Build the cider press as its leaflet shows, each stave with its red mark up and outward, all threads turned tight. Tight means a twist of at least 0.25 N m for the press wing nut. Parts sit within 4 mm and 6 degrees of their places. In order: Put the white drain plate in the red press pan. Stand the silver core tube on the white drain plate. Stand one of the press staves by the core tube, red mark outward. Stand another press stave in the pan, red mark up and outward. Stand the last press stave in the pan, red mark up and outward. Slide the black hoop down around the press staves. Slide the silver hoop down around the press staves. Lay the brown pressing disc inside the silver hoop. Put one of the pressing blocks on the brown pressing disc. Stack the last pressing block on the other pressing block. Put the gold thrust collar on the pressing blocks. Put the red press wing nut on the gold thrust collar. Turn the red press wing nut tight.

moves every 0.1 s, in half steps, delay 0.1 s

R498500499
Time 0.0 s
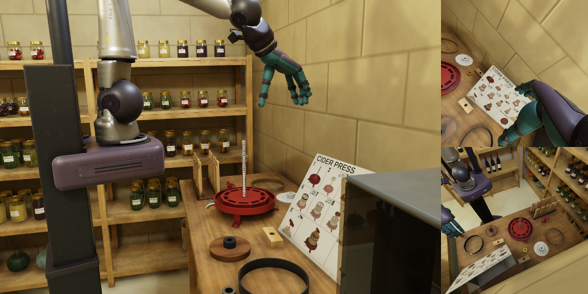C511 R538510457500600500589500545096t515488623i521606624m504606625r487607622l472604602e437420457

hold
Ri501500500r500489501l500498501
Ri502500500m501500500r500458494l502476507
Ri502500500m502500500r502437467l506446496
Rm502500500r503450448l507439468
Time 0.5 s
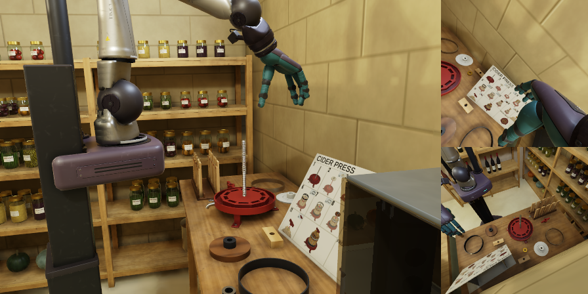C511 R537510457500600500589500545096t515488623i523605624m505606625r488562613l474576609e437420457

Rr502477457l505462455
Rl501489465
Rl500500486
Rr500500498l501500497
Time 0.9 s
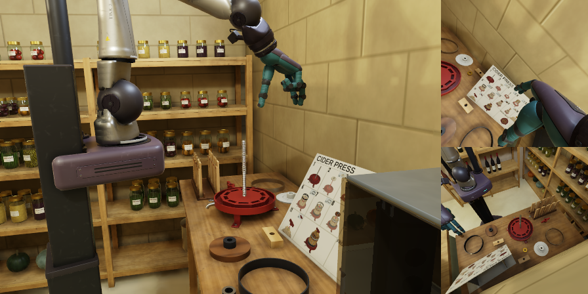C511 R537510457500600500589500545096t515488623i523606624m506606625r490539570l478538563e437420457

R499494497r500500498l501500498
R499482497r500500498e500482500
R499464497r500500498l500500498e500464500
R500446500e500450500
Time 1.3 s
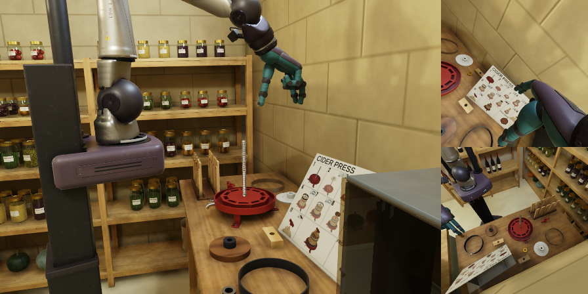C511 R537507457500600500589500545096t515488623i523606624m506606625r490539568l479538561e436417457

R500436500r500501499l500501499e496448501
R498438499r500501499e496448501
R498442499l500501499e497448501
R499448497r500501499e500448500
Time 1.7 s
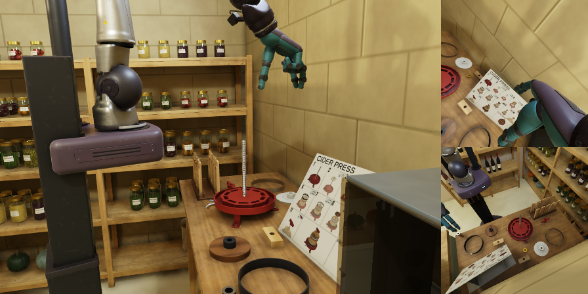C511 R537497457500600500589500545096t515488623i523606624m506606625r490540567l479539560e436408458

R498450499e500448500
R499458497e504448499
R498472499e507458498
hold
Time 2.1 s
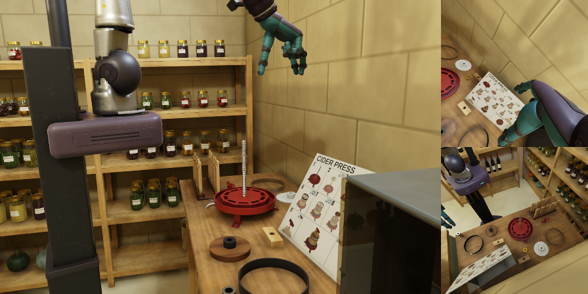C511 R537489457500600500589500545096t515488623i523606624m506606625r490540566l479539560e436399458

hold
hold
hold
hold
hold
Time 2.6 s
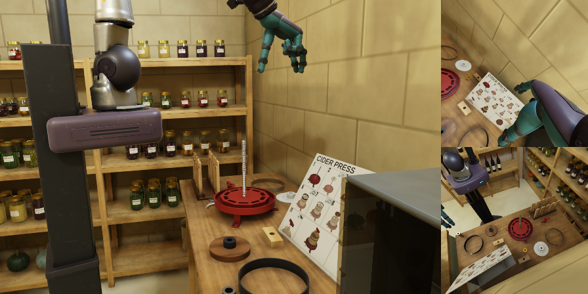C511 R537489457500600500589500545096t515488623i523606624m506606625r490540566l479539560e437399457

B500503499
B500511495
B500522491
R496498505 B501532486
B501541482
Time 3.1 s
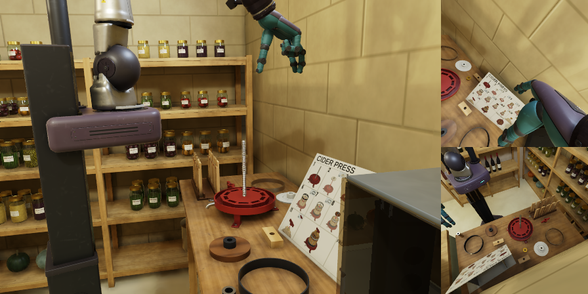C511 R535489460500600500590500543096t515488623i523606624m506606625r490540566l479539560e433398464

B502550479
B502556476
B502561474
B502565472
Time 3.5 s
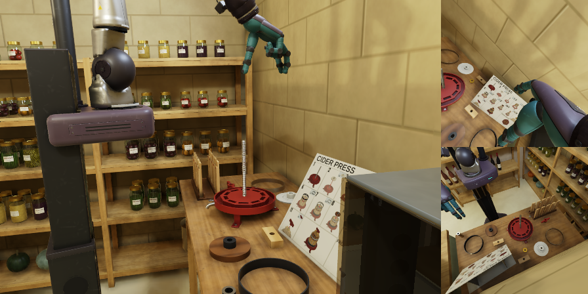C511 R527489473500600500593500537096t515488623i523606624m506606625r490540566l479539560e425399484

B502567472
B502567471
B502566472
B503564473
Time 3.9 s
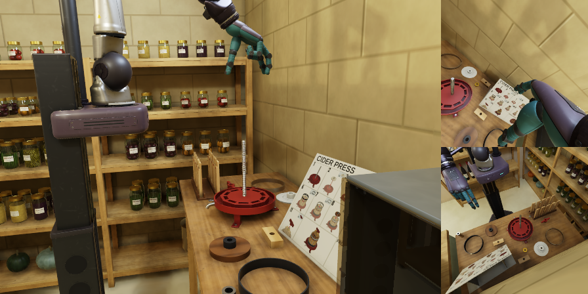C511 R516489490500600500596500529096t515488623i523606624m506606625r490540566l479539560e416399510

B502559475
B502553477
B501545480
B501536484
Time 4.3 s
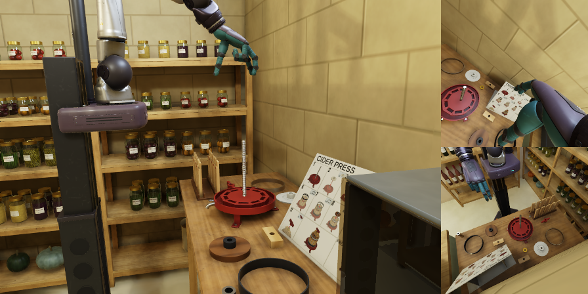C511 R509489506500600500597500522096t515488623i523606624m506606625r490540566l479539560e411399531

B500527488
B500517493
B500507497
hold
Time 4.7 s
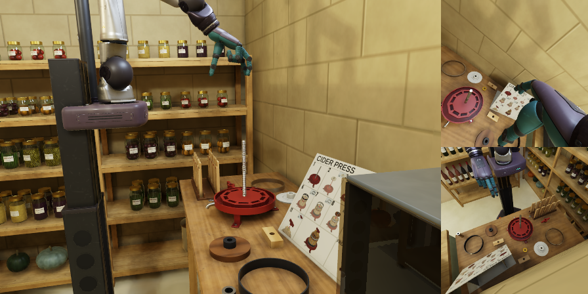C511 R506489512500600500598500519096t515488623i523606624m506606625r490540566l479539560e409399539

hold
R507512522504508500500t500511501i500485501m500488500 B500500500
R519530553506516500500
R532558575510524500500t500514501i501488500m500488500
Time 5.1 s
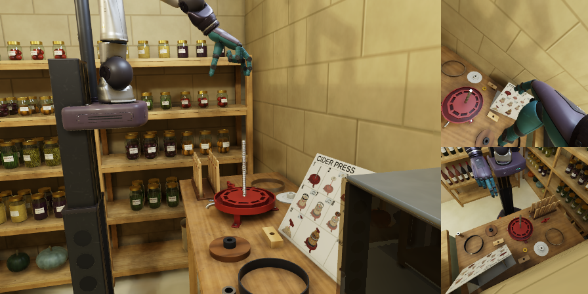C511 R508491515500600502599500515084t515496624i523593626m506597625r490540566l479539560e410399538

R542580581510528500500t500512500i501489500m500488500
R548598581512530500500t500512500i500489500m500488500
R552606580512530500500t500511500i500495500m500489500
R556608576512530498500t500504500i500496500m500495500
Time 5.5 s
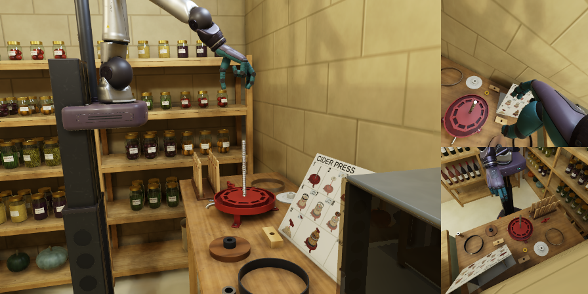C511 R516506529500600509600500498057t515511624i524581625m506583625r490540566l479539560e421400536

R558610572512528498500t500503500m500496500
R560610568512530498500t500502500i500497500
R560610564512530496500t500511499i499494499m500494499r500500497l500500498
R562610560512530496500t500503500i500498500m500498500r500500499l501500500
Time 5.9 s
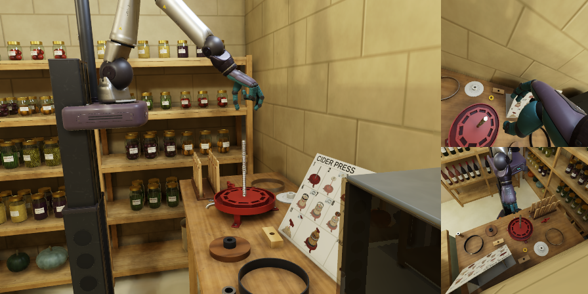C511 R527526542502599516598501481047t515516624i524578625m506578625r490541566l478539559e442406536

R564612558512528494500t500499500i500502500m500501500r500500501l500500501
R566612556510528494500
R566612556510528494500t500497500i500502500r500500501
R566612554510528494500e609600521
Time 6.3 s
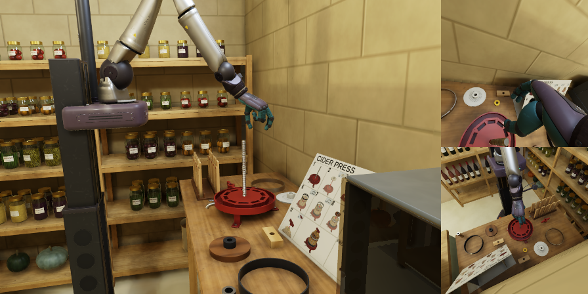C511 R539545552508597521593500464049t515515624i524579625m506579625r490540566l478539560e464420537

R566614554510528494500e601608523
R567614552510528494500e593616529
R567614552510528494500
R567614550510528492500
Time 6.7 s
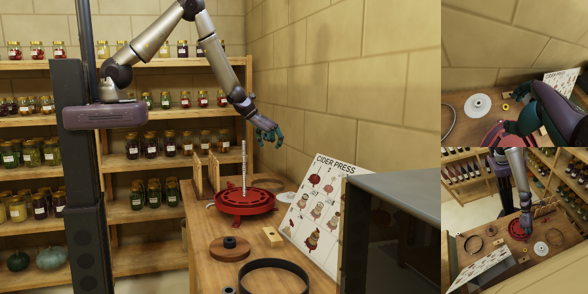C511 R549563561513596525587501451050t515514624i524579625m506579625r490540566l478539560e480439542

R565616550510528492500
R565616552508528492500
R563616552508528492500
R561618552508526490500
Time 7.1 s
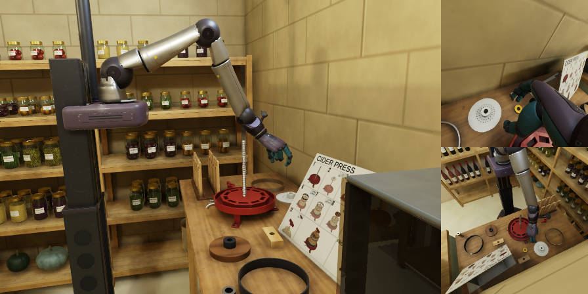C511 R563586572522593528577501436050t515514624i524579625m506579625r490540566l478539560e490462551

R557618550508526490500
R549614545506522492500
R539602537504518494500
R523580523
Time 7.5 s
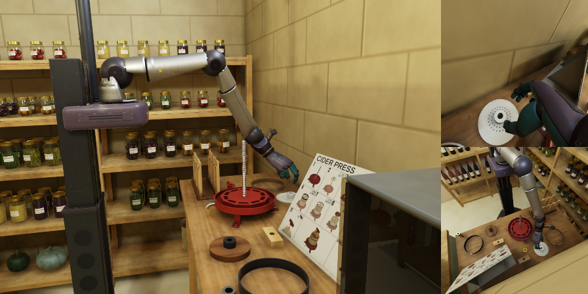C511 R571604579529591528568501427050t515514624i524579625m506579625r490540566l478539560e492488559

R512554508502506496500
R504526500
R500510498
hold
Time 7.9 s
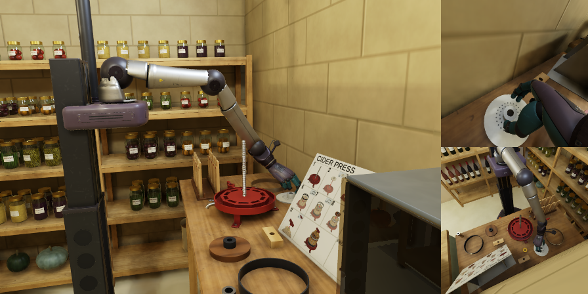C511 R573614581532591528565500424050t515514624i524579625m506579625r490540566l478539560e491497560

hold
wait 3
R498496498
hold
R498496496
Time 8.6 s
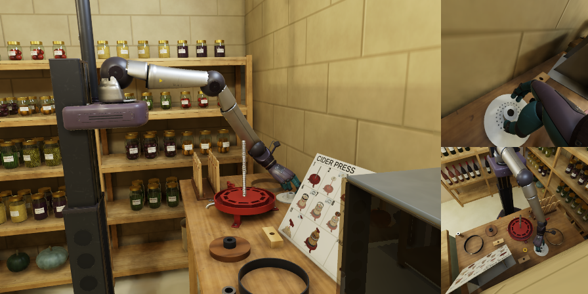C511 R573614581532591528565500424050t515514624i524579625m506579625r490540566l478539560e491497560

hold
hold
hold
R496514498t500505500i500495500m500495500
R494530498
